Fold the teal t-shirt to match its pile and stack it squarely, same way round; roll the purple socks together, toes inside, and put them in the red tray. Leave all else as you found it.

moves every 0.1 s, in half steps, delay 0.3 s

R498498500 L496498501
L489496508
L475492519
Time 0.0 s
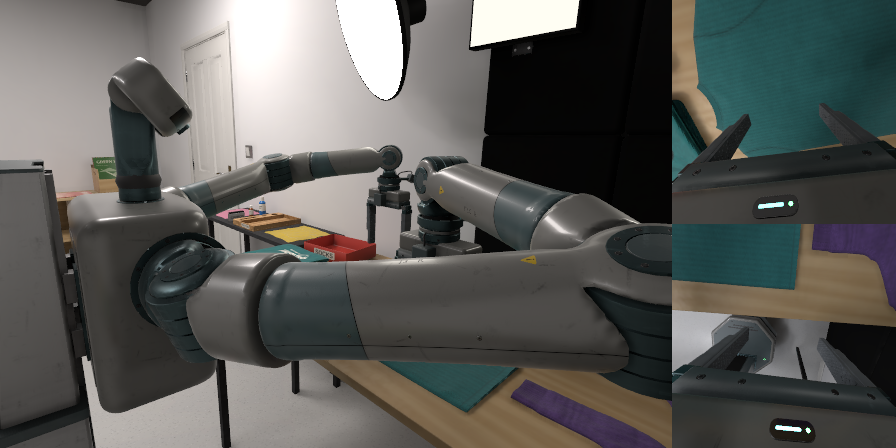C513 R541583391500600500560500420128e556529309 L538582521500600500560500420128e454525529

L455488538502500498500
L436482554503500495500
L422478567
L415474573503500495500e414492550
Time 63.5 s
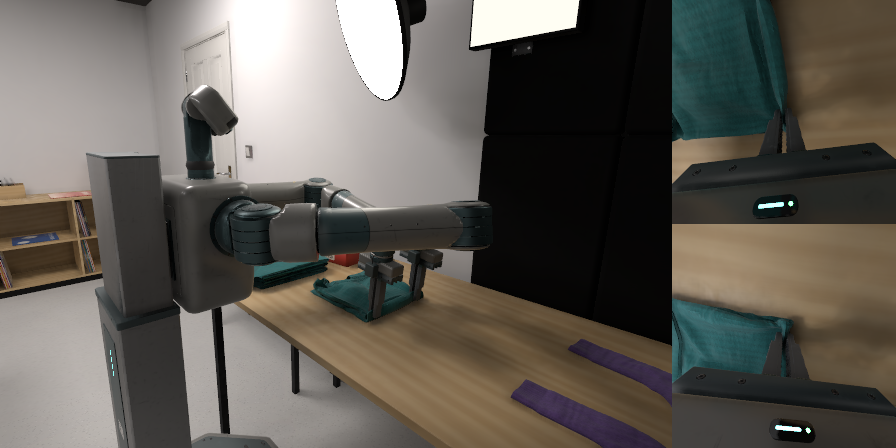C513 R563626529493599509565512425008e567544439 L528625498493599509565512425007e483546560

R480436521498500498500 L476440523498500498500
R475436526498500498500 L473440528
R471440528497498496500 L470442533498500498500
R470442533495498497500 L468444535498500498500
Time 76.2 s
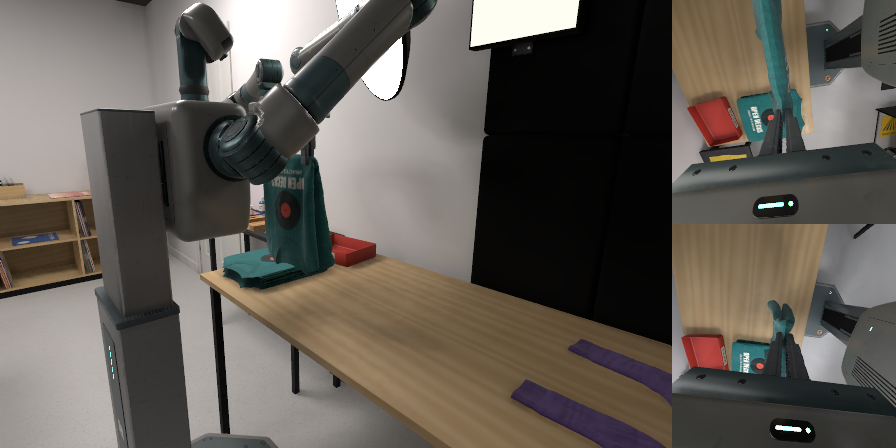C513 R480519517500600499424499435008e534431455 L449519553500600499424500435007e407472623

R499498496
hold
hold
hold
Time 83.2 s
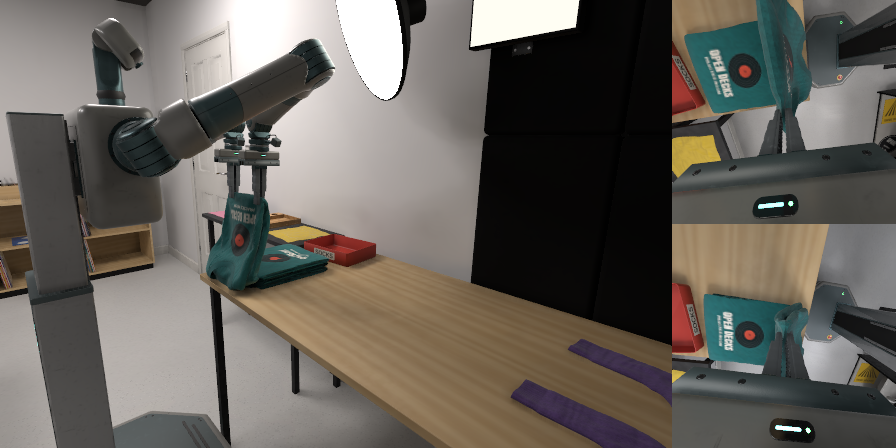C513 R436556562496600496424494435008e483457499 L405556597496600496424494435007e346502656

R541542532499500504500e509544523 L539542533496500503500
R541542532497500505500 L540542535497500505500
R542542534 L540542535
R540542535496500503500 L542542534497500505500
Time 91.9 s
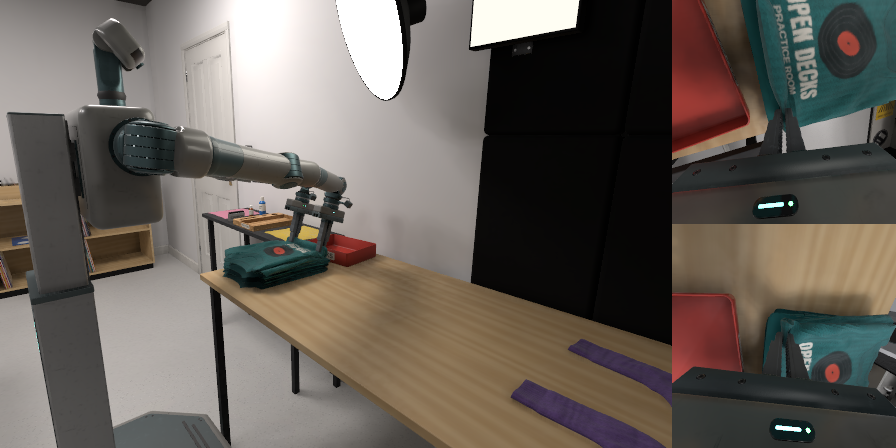C513 R484610605477595479428469438008e459525546 L453610640477595480428470438007e387530630

hold
R498492492504502497528 L500494500502500498529
R500488492507502494500 L502490502503500495500
R505484495510502490500 L507488505508500490500
R506484499514500487500 L511486506512502487500e481484518
R511484506517500482500 L512488510517500482500
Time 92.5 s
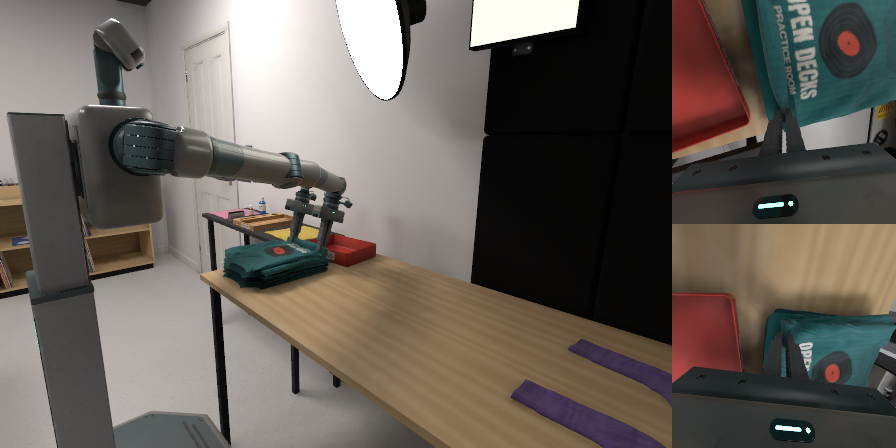C513 R484610605477595480428470438014e460525545 L453610640477595480428470438016e387530630

R514486509518500480500 L515488513518500480500
R517486513520500479500 L517488515518500478500
R519484514519500482500e522462477 L522482516516500478500
R517476515517500484500 L520476516514500481500
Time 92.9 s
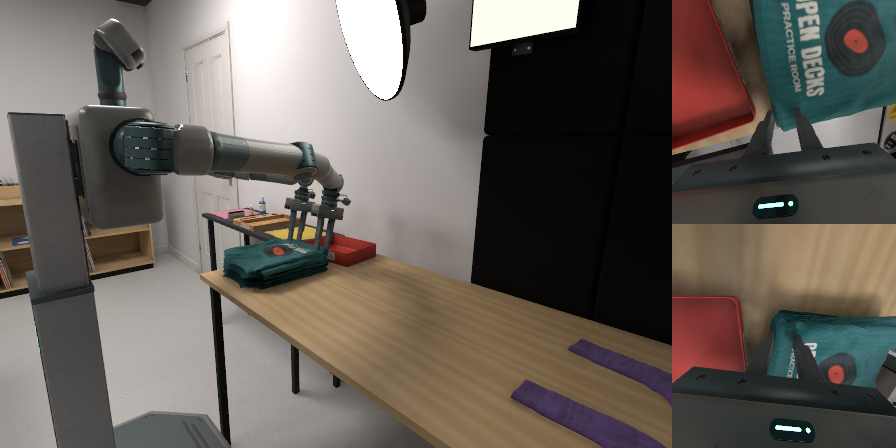C513 R486609605484598486426479437036e471516537 L455608641484598486426479436036e383528634

R517464513513500485500 L517466513513500485500
R509450506508500490500 L509450506508500490500
R500430498 L500432498
R482414481 L480414482
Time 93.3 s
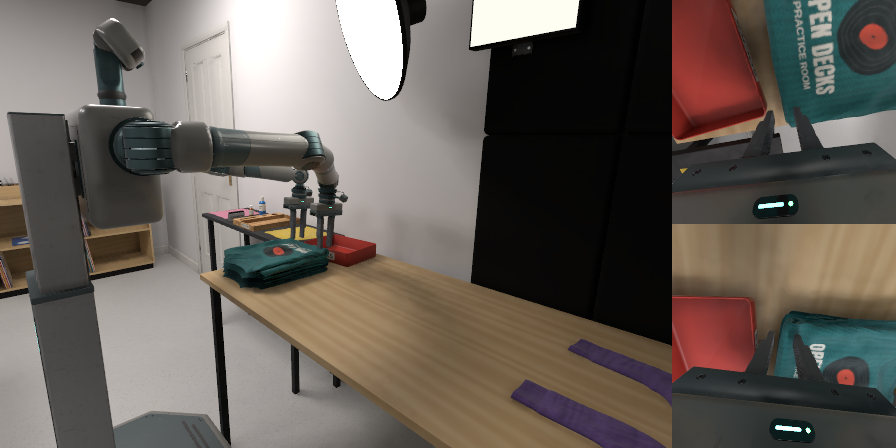C513 R489606608495600496424494435036e477508531 L458606644495600496424494435036e377525639

R462402465 L463400467
R440398449 L441398451
R426400438 L428400437e442452536
R416408428500500500500e517408443 L416408428
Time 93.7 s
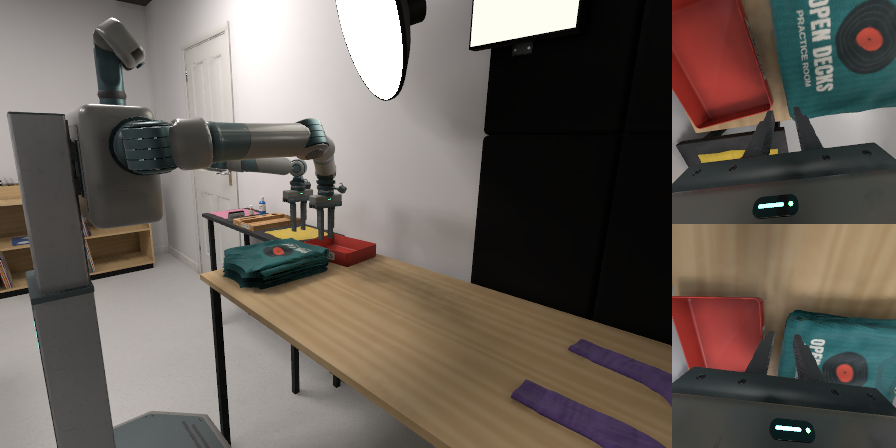C513 R489597608500600500424500435036e479499528 L459597645499600499424499435036e374521642

R411416422e511412445 L411416422
R410428420e506418450 L409428423
R416444428 L416442428
R440464447 L439462449
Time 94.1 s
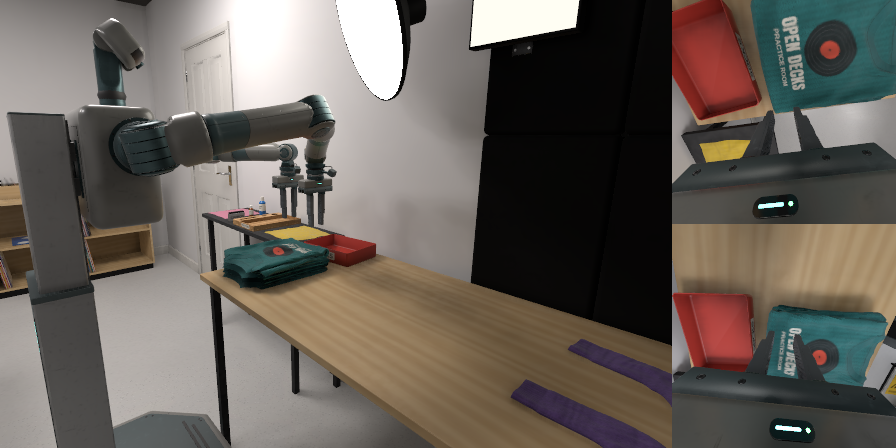C513 R479581600500600500424501435036e483484519 L449581636500600500424500435036e364513649

R467482470 L465482470
hold
L497498495
hold
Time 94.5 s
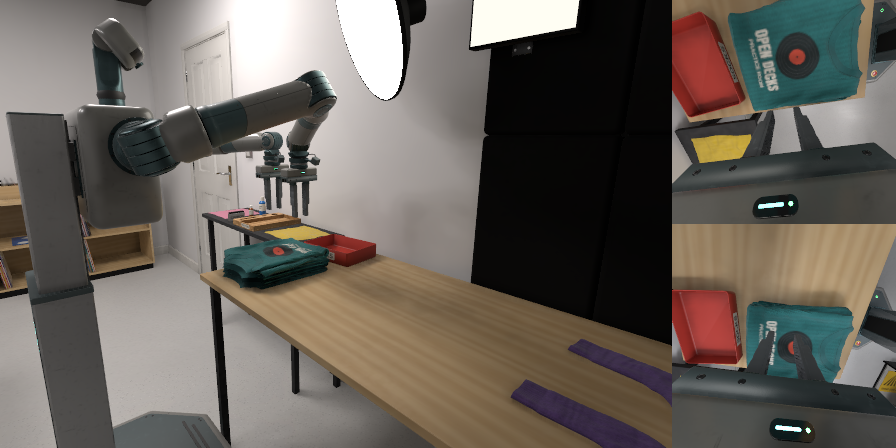C513 R466571588501600501424501435036e484471511 L436571625500600500424500435036e355507653

hold
R497496496
hold
L499498496
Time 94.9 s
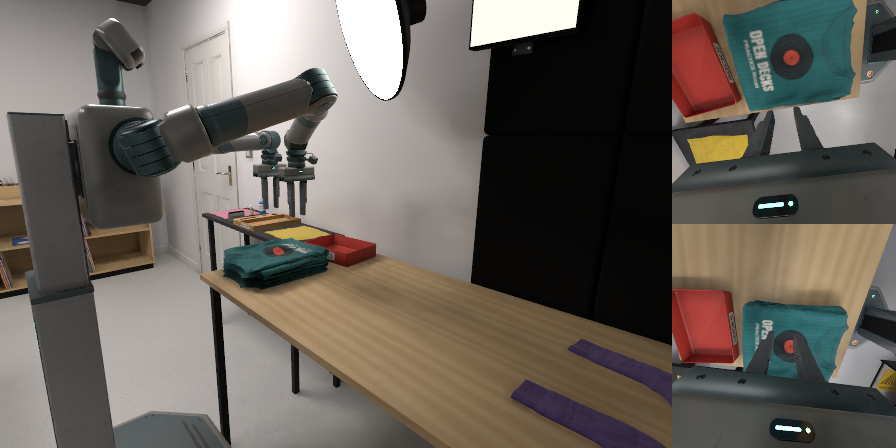C513 R465570587500600500424500435036e484470510 L434570624499600499424499435036e355507653

R500496498
hold
L499498496
R497498496
hold
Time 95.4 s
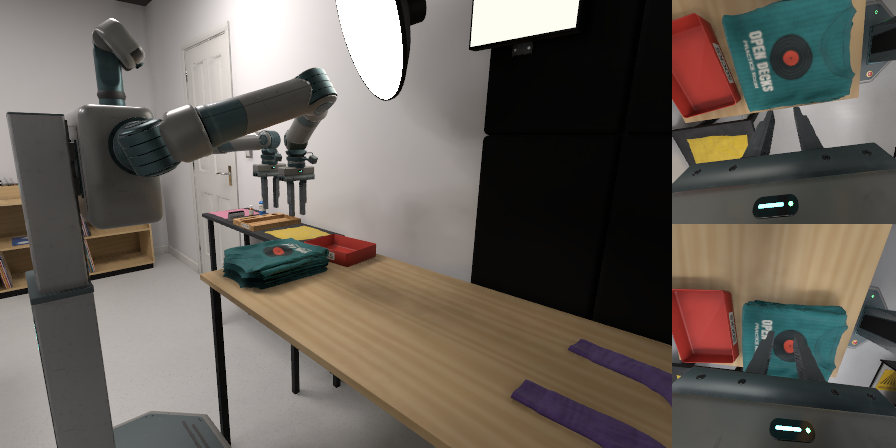C513 R464570587500600500424500435036e484470510 L434570624499600499424499435036e355507653

hold
B500499500
B501494500
B502487500
B504480500
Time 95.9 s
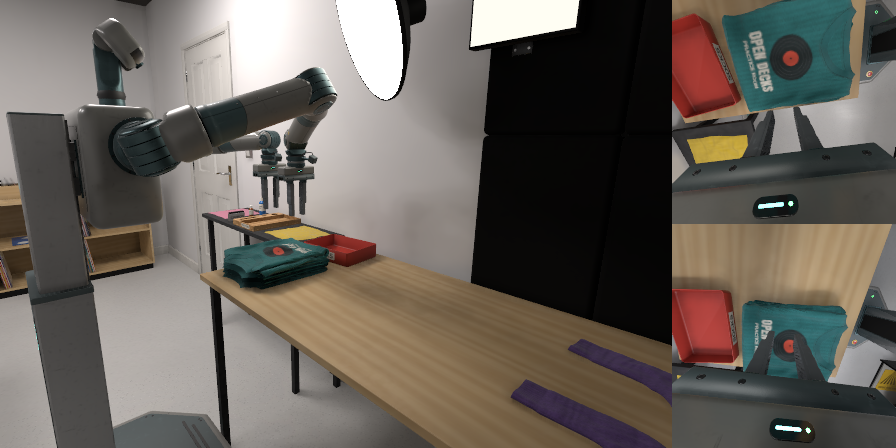C513 R464570587500600500424500435036e484470510 L434570623499600499424499435036e355507653

B505474500
B506467500
B507461500
B508456500
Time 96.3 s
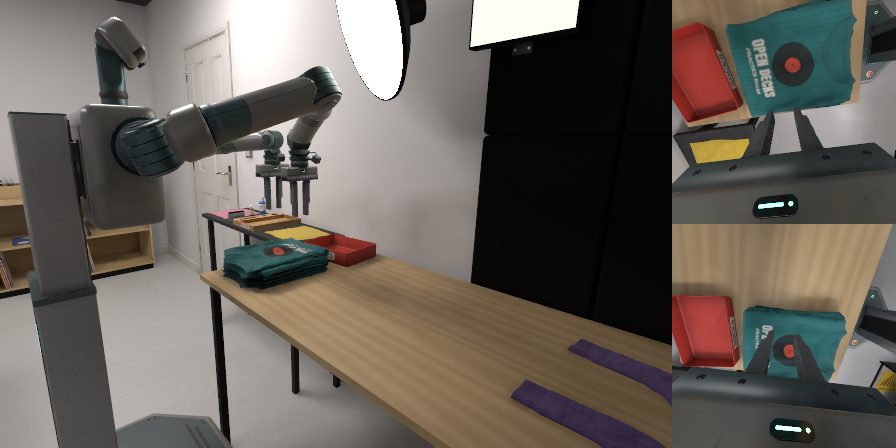C513 R469570583500600500424500435036e488470507 L439570619500600499424499435036e359507650

L499496496 B509452500
B509447501
B510442501
B511438500
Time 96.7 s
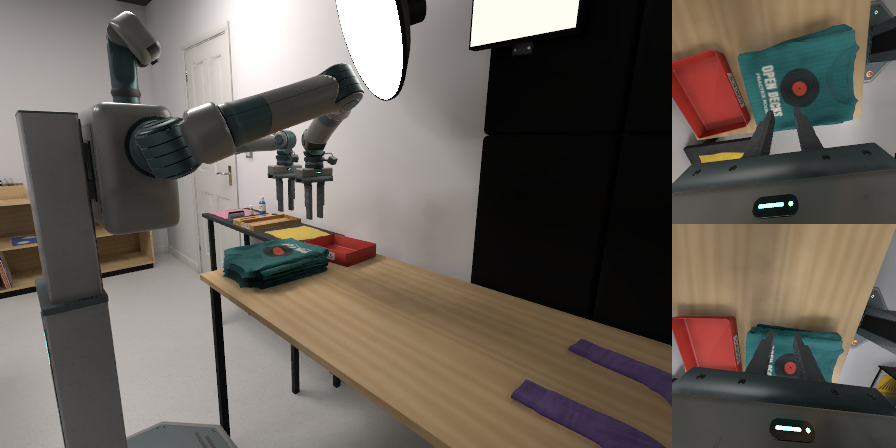C513 R483570572500600500424500435036e501470496 L453570608499600499424499435036e372507639

B512436500
B512434500
B512431500
B512430500
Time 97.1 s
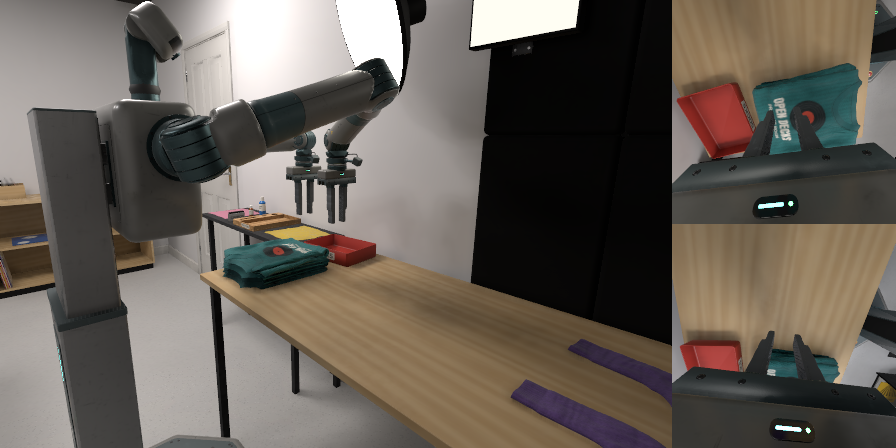C513 R504570555500600500424500435036e521470480 L474570591499600499424499435036e391507623

B513430500
B513430500
B513431500
B512432500
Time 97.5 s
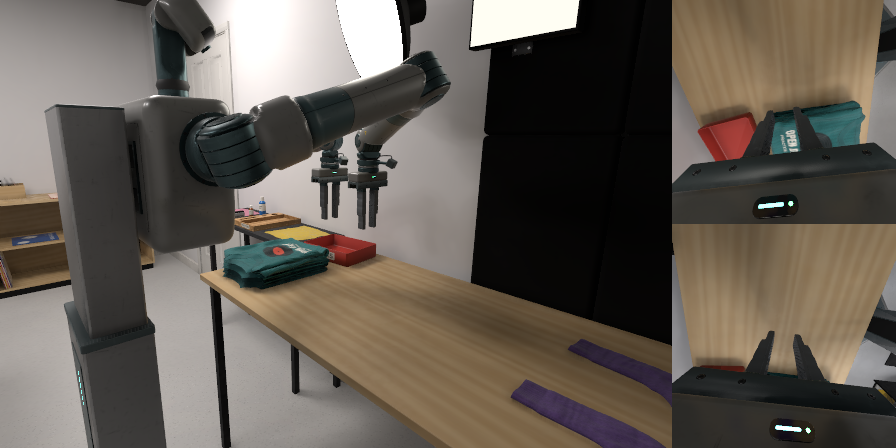C513 R528570535500600500424500435036e544470461 L497570572499600499424499435036e415507603

B512434500
B511437500
B511441500
B510444500
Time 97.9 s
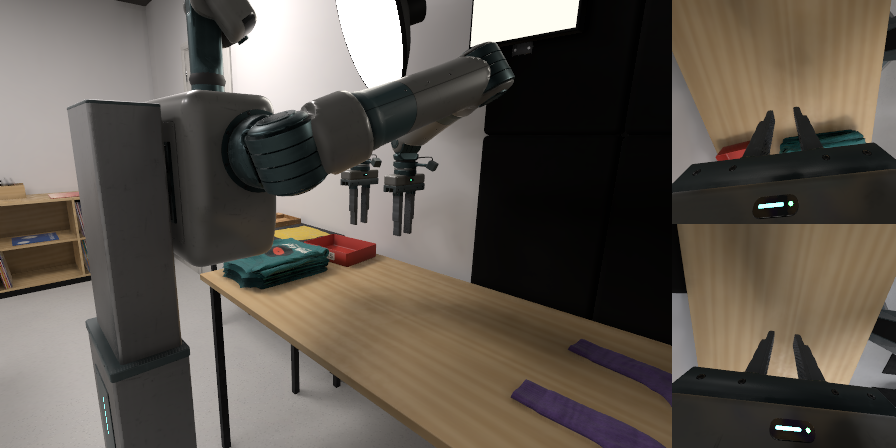C513 R552570516500600500424500435036e569470442 L522570552499600499424499435036e439507584

B509448500
B508454500
B507459500
B506464500
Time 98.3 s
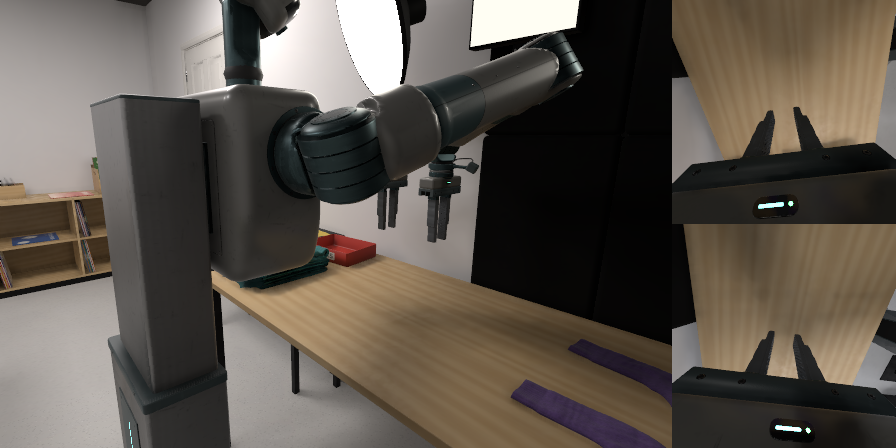C513 R572570499500600500424500435036e590470424 L542570535499600499424499435036e460507567

B506470501
B505477500
B503484500
B501490500
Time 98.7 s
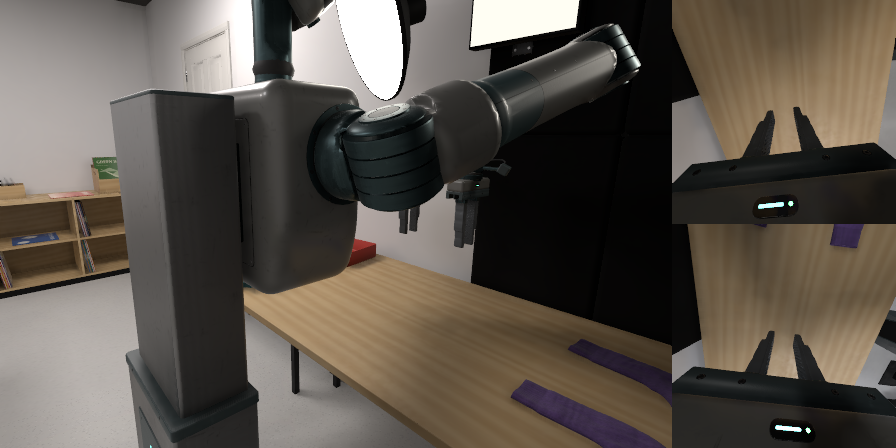C513 R586570488500600500424500435036e605470412 L556570524499600499424499435036e475507554

hold
hold
hold
hold
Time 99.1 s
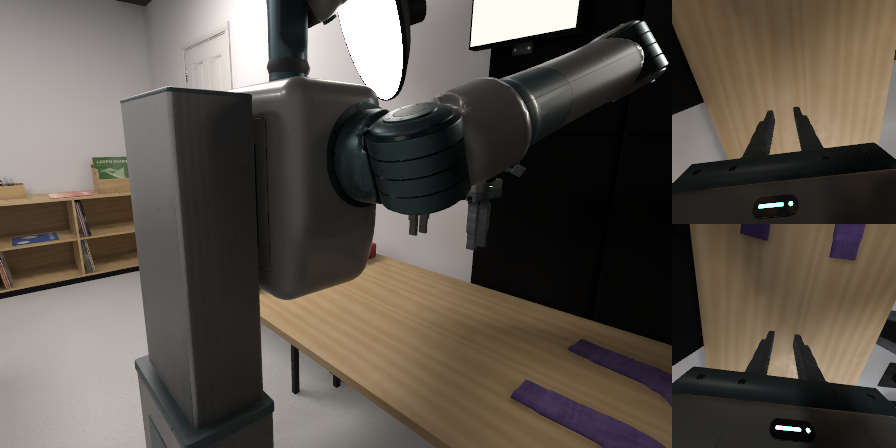C513 R591570484500600500424500435036e611470407 L561570520499600499424499435036e481507550

hold
hold
hold
hold
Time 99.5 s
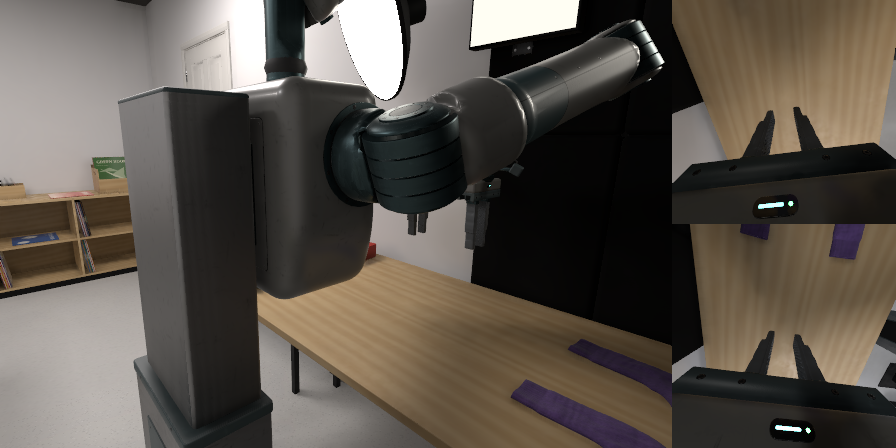C513 R591570484500600500424500435036e611470407 L560570520499600499424499435036e481507550

hold
R511504492500494500515 L506504478500494500514
R524510487500486500500 L513510456500486500500
R542520477500476500500 L527520425500474500500
R557526470500468500500 L537526401500466500500
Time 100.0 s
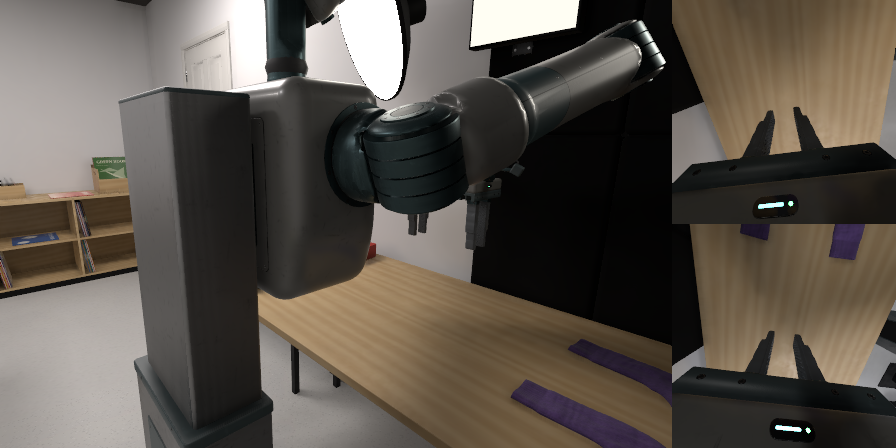C513 R591570484500600500424500435036e611470407 L561570520499600499424499435036e481507549

R566532466500464500500 L542530385500460500500
R570532463500462500500 L542532379502458500500
R570534463500460500500 L542532377500458500500e588524449
R570532463500460500500 L542534377500458500500e587524445
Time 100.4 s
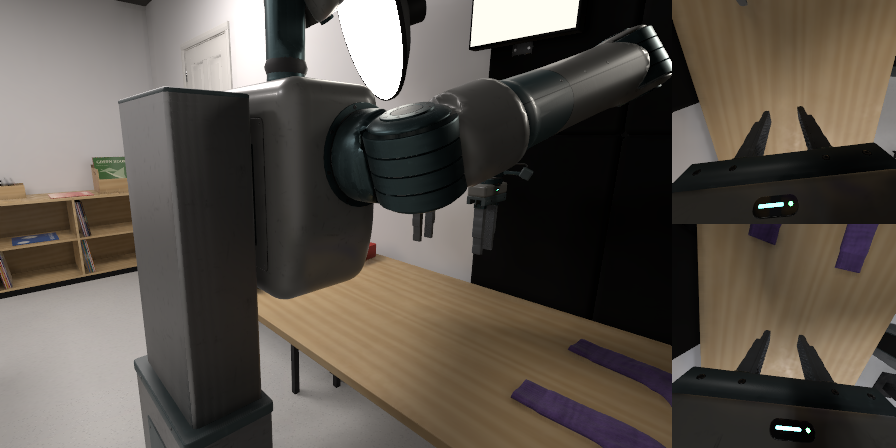C513 R596573482500600500432500427051e614473404 L564573511499600499432499426050e488509547

R570534465502460500500 L542532379500458500500e588524439
R570534465502460498500 L542532379500458500500e585528436
R570534465500460498500 L542532379500458498500e582528432
R570534465500460498500 L542534379500458498500e581532426
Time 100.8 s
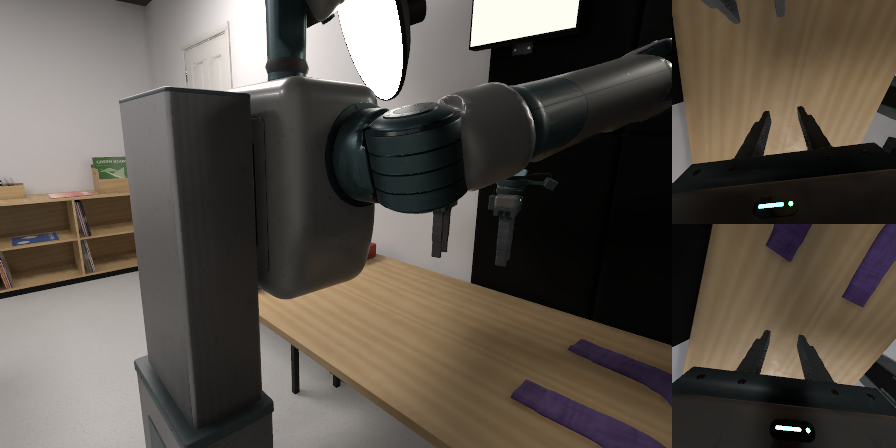C513 R608578476499600500450499414051e619479397 L572579492499600500452499412050e502513539

R570532465500460500500 L542534379500458498500e580530420
R568532465500460500500 L542532379500458500500e578528414
R568532465500460500500 L542532379500458500500
R568532465500460498500 L540532377500458498500
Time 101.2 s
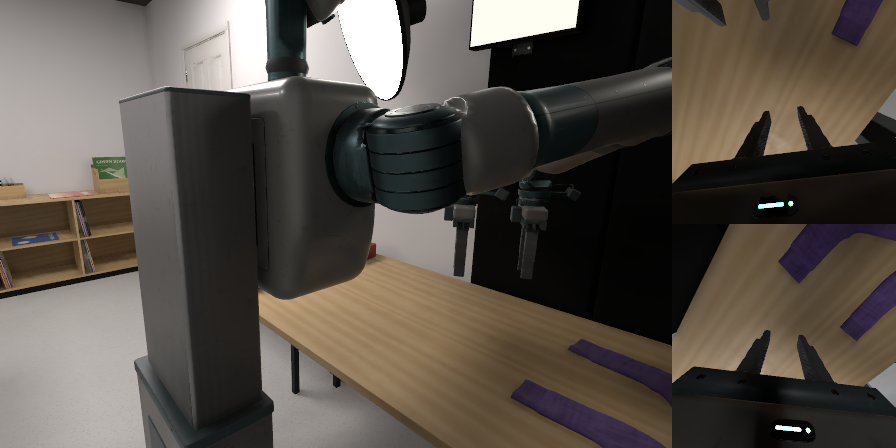C513 R620584471500600500470500404051e622485391 L579584472500600500474500404050e515517528

R568532465500460498500 L540532379500458498500
R569532467502460498500 L540532379500458498500
R569534467500460498500e507534484 L540534379500458498500
R569532467500460498500e506534489 L541532381500458498500
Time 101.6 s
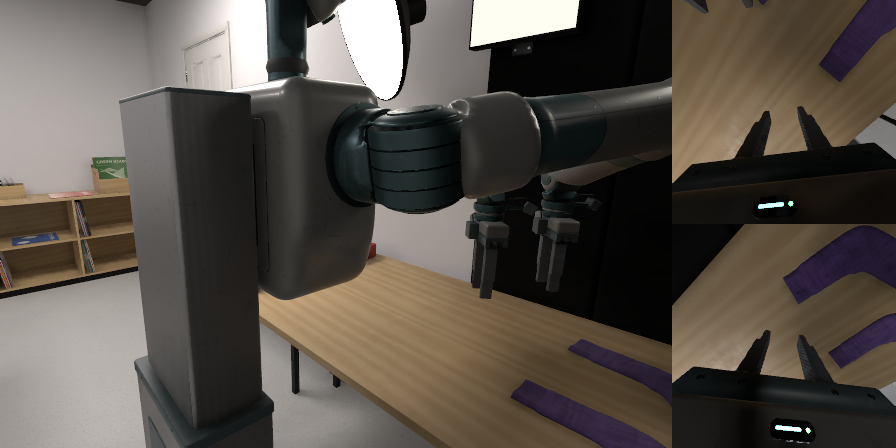C513 R632590465499600500493500400051e625491386 L586590452499600500497500400050e528521514

R569532467500460500500e504534491 L540532379500458498500
R567530468500460500500 L541530383500458498500
R557526472500466500500 L534526399500464498500
R544522477500472498500 L527520421500472498500
